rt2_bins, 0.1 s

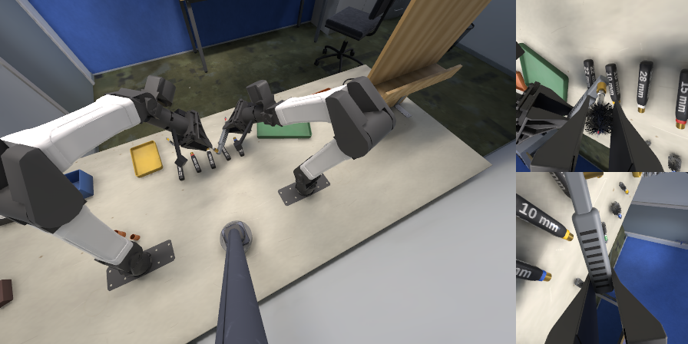R 368 -119 100, 64 55 -54, 22 53 81, 21. L 301 -23 124, -1 -59 -81, 32 76 -57, 28. Camera -102 -28 626, 42 -20 -88, -43 -90 0

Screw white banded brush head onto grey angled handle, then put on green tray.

0 128 128 128 128 128 128 200 129 129 127 123 106 95 168
